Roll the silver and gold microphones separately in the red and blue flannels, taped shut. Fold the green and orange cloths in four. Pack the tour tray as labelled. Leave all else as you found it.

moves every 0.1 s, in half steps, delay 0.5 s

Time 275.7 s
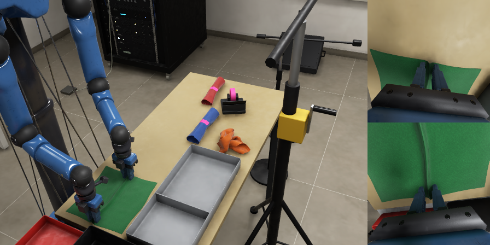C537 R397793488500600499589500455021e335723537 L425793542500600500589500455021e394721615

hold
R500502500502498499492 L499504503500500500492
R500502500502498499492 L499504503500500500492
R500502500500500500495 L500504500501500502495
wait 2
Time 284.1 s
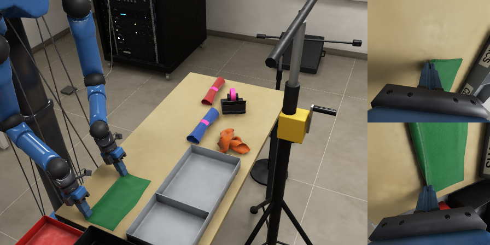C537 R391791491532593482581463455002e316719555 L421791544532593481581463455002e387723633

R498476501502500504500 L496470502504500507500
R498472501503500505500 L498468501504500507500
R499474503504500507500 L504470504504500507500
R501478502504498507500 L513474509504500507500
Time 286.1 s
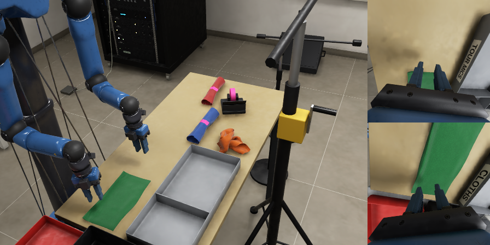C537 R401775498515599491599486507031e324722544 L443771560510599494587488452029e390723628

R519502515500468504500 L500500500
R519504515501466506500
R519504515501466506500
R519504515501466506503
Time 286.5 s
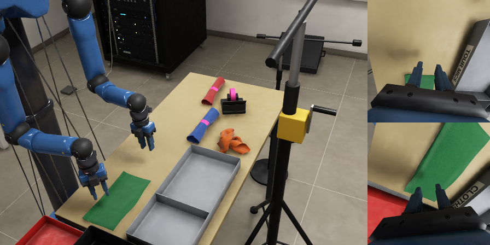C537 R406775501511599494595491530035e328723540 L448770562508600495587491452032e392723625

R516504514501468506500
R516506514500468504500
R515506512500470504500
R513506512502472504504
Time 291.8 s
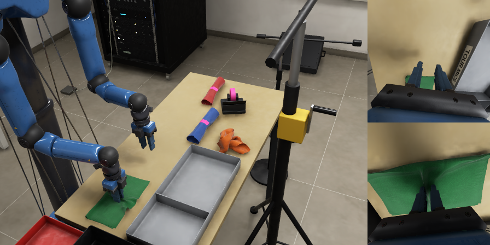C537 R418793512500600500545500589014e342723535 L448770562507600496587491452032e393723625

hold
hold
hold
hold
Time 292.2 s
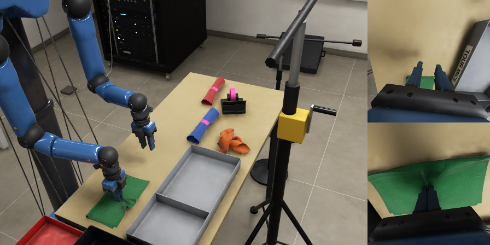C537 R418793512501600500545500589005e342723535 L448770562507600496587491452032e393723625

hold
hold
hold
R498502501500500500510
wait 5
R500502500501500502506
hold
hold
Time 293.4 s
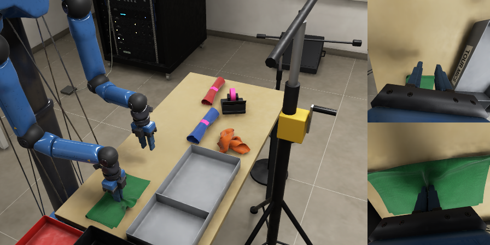C537 R418793512501600500545500589012e342723535 L448770562507600496587491452032e393723625

hold
R500502500500500500506
hold
hold
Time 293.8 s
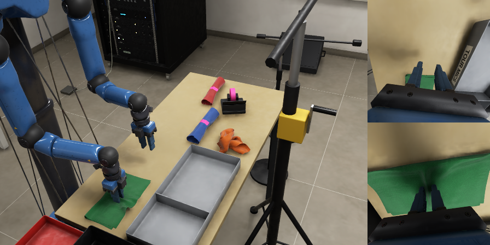C537 R418793512500600500545500589018e342723535 L448770562507600496587491452032e393723625

hold
R498502501500500500507
hold
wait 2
R497502499500500500505
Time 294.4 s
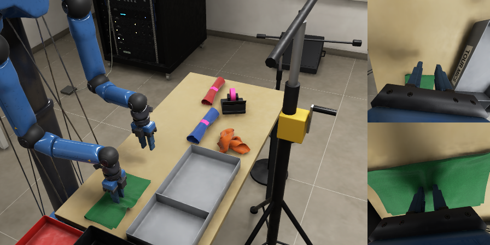C537 R418793512500600500545500589023e342723535 L448770562507600496587491452032e393723625

hold
hold
hold
R500502500500500500505
hold
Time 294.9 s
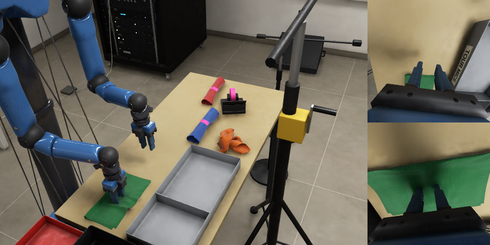C537 R418793512500600500545500589030e342723535 L448770562507600496587491452032e393723625

hold
R499502498
hold
hold
R497498499
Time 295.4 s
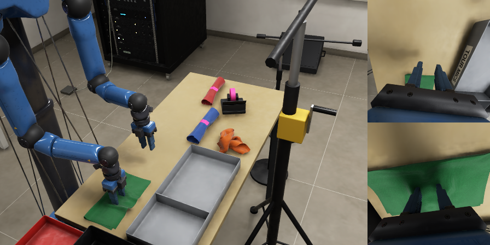C537 R418793512500600500545500589039e342723535 L448770562507600496587491452032e393723625

R497490499
R502478504500500500497
R508466512500502500500
R514460520500502500495
R518460527500502500500
R517464529
R517470529500502500500
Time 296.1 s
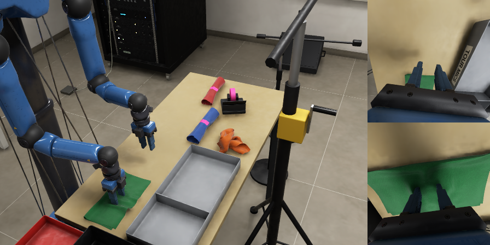C537 R418792512500600500545500589039e342723535 L448770562507600496587491452032e393723625

R515478526500504500500
R512486523
R508492516
R504496507501500502497
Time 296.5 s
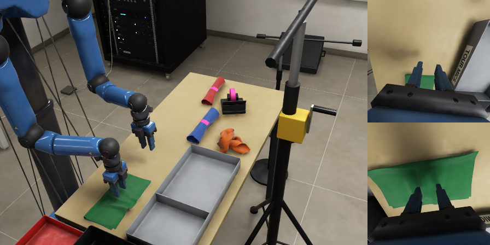C537 R420785515501600500546500589037e342723535 L448770562507600496587491452032e393723625

hold
hold
hold
hold
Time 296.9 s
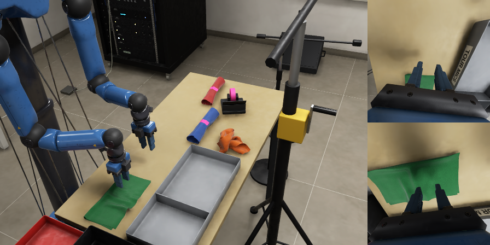C537 R423779521501600499548500588034e345723535 L448770562507600496587491452032e393723625

hold
hold
R500498500
Re498510501 L500498500e500508500
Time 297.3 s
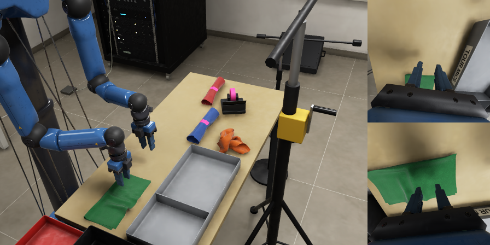C537 R424779523500600500548500588034e345723535 L448770562507600496587491452032e393723625

Re500520500 Le501520497
R500498500e500528500 Le503526496
Re502532499 Le504530496
Re502534499 Le504534496
Re504534498 Le505534493
R500500500e504532500 Le505532493
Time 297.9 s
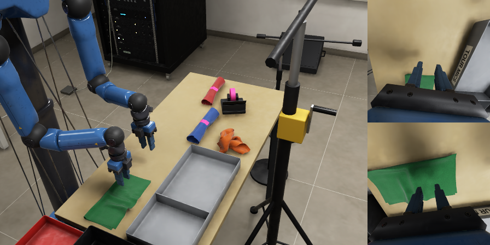C537 R424778523500600500548500588031e345723535 L448770562507600496587491452032e393723625

Re504526498 L500500500e504526496
Re502518499 Le503518496
R500500500 L500502500
hold
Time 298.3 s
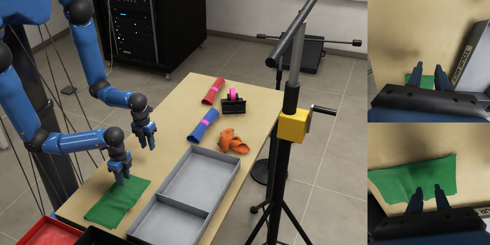C537 R424778523500600500548500588031e346730535 L448770562507600496587491452032e394730624

L500500500
hold
hold
R495500498499500498500 L500502496500508500500
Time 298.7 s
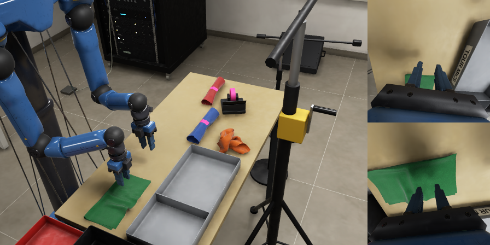C537 R424778523500600500548500588031e347736535 L448770562507600496587491452032e395736623

R488502495498500496500 L499502489500518500500
R483502493497500495500 L497502486500524500500
R479500493496500493497 L496504484501528502500
R476502492496500493497 L498506483501530502500
R477502489496502493500 L500506482501532502497
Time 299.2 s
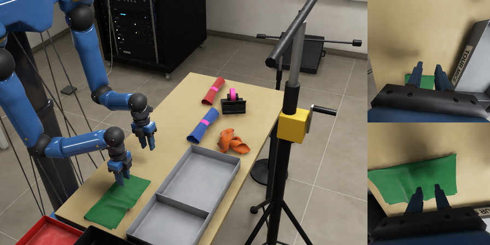C537 R424778523500600500548500588031e347736535 L448770562507600496587491452032e395736623

R475502490496502493500 L499506480501536502500
R475504490496500493500 L498508479498538501500
R475504490496500493500 L497508477498536501500
R476502492496500493500 L497508477501536502500
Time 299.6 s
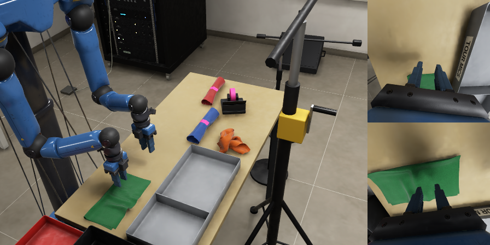C537 R421779521503600498548500588031e341736536 L448770560506600495579492440032e396736621

R478500491496500493500 L495508478500534500500
R480500492496500496500 L496510479500532500500
R484502495496500497500 L497510481500530500500
R489502496498500496500 L497510481500530500500
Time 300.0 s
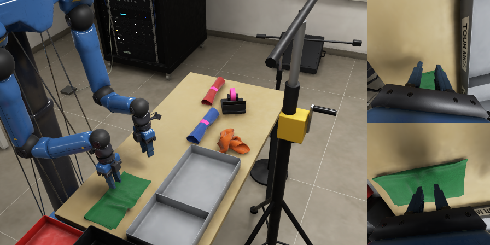C537 R415779519509599495549500587028e333737537 L448772555503600494558493419030e398735619

L496510479500530500500
L495512478502530499500
L495516478502532499500
L494516479502532499500
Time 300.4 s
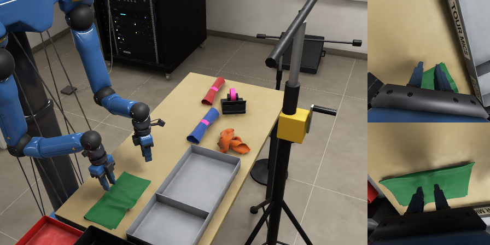C537 R410780517514599492549500587028e325736539 L447774550501600494534494406029e399734615

L494516479502532499500
L495518478502534499500
L495518478502532499500
L495518480502530499497
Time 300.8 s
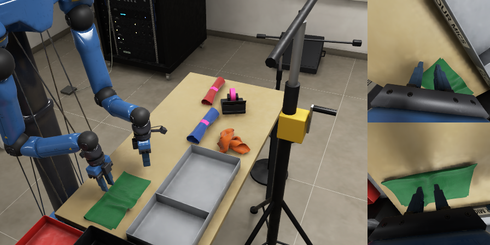C537 R409780517516598492549500587028e323736540 L446777545500600494512494401029e401734612

L495518480502528499497
L495516482504526498497
L495514485504524498500
L496512487502520499500
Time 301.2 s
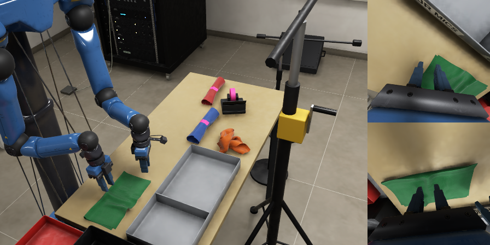C537 R409780517516598492549500587028e323736539 L445781540499600496486496401029e402733609

L497510490500516500500
L498508492500512500500
L498504496500506500500
L499500498
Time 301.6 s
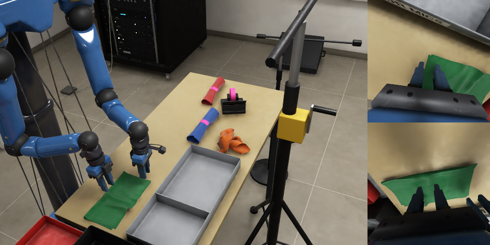C537 R409780517516598492549500587028e323736539 L444785536499600499464499407026e403731605

hold
hold
hold
hold
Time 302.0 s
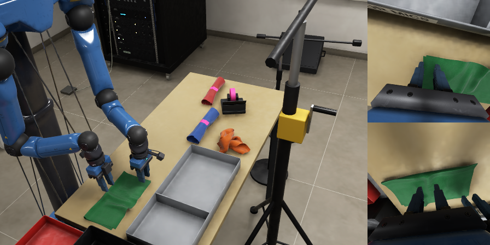C537 R409780517516598492549500587028e323736539 L443788533500600500452500412026e404731603

L500506500500496500500
L502514499500492500500
L504518498500492500500
L502518499500492500500
L500516500
L500512500
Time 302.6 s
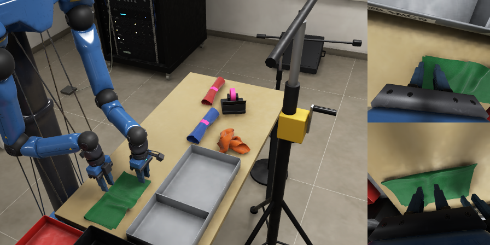C537 R409780517516598492549500587028e323736539 L443788533500600500452500412026e404731603

L500508500
L500504500
L500506500
hold
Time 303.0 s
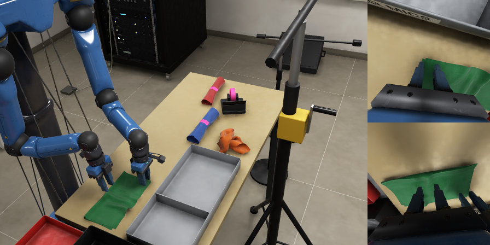C537 R409780517516598492549500587028e323736539 L444791533500600500457500410026e404730602

hold
L500506500502500499495
hold
hold
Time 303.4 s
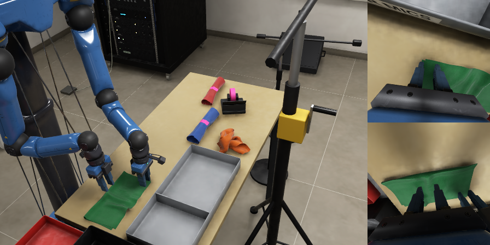C537 R409780517516598492549500587028e323736539 L444793533500600500458499409026e404730602

hold
hold
hold
L500506500500500500494
L499506498
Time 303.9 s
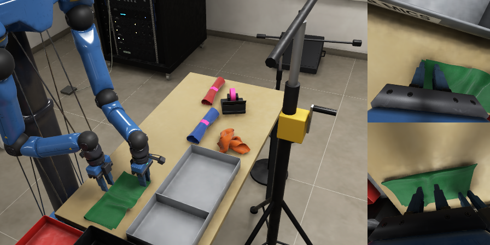C537 R409780517516598492549500587028e323736539 L444793532500600500458500409022e404730602

L499506498500500500492
L498506496500500500492
L496506496503500501495
L494506492
L496506491
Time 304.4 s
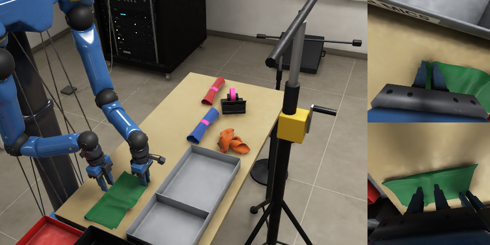C537 R409780517516598492549500587028e323736539 L444793532500600499458499409017e404730602

L497506495500500500500
L497506499
hold
hold
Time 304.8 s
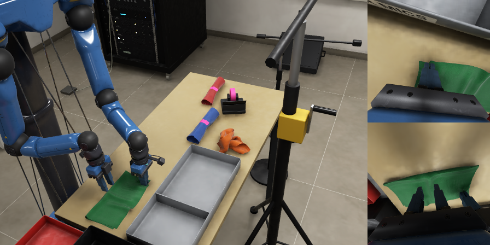C537 R409780517516598492549500587028e323736539 L443793531500600500458500409002e404730601

L500502500498498501512
L501500502495496503522
L503498505491496504500
L503498510491496504528
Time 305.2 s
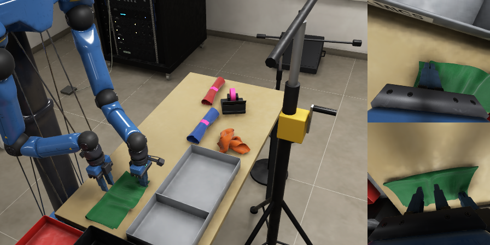C537 R409780517516598492549500587028e323736539 L443793530500600500458500409002e404730600

L504498512491496504500
L505498511493496504500
L503500510495496503500
L504500507
L502504504
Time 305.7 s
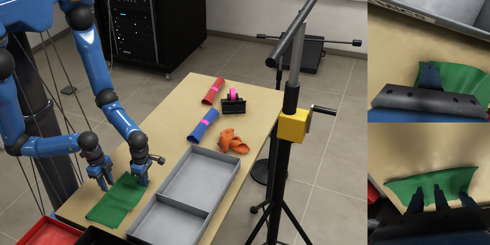C537 R409780517516598492549500587028e323736539 L443793530499600497460497409002e404730602

L500506500
L498508501
R500500500
L498510501
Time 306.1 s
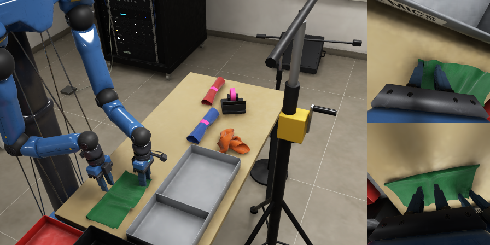C537 R409780517516598492549500587028e323736539 L444792533496599490463489408030e403732606

hold
hold
L498502501
L498494501500500500514
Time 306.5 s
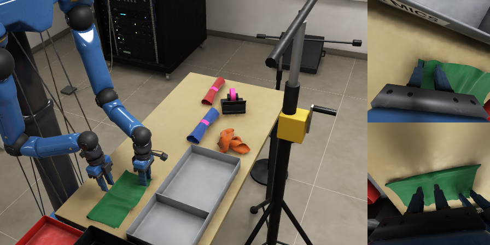C537 R409780517516598492549500587028e323736539 L444793533496599490463489408030e403732606

L500490500
L504490503
L505494511500502500500
L507498514500504500500
L505500511
L503502505
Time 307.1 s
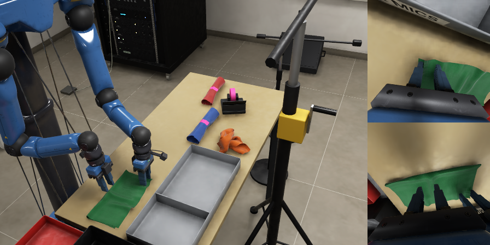C537 R409780517516598492549500587028e323736539 L444792533496599491463490408030e403732606

L500506500
L500510500
L500510500
L500508500
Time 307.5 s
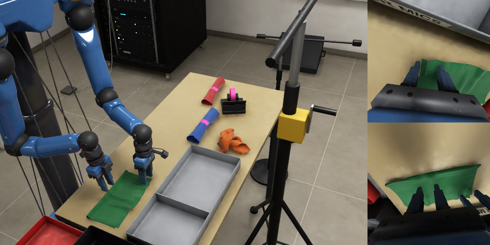C537 R409780517516598492549500587028e323736539 L445791535496599490462490408044e403732607

hold
hold
hold
L500504500500500500496
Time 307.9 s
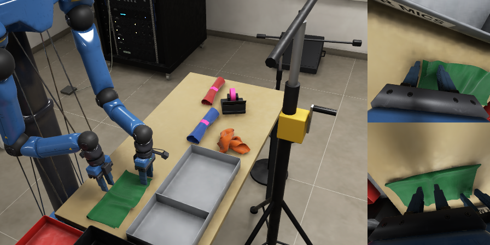C537 R409780517516598492549500587028e323736540 L445792536496599491462490408044e403732608

L500504500500500500491
L499504498
L500504496500500500487
L499504494
L496504491500502500491
L496504491502502499500
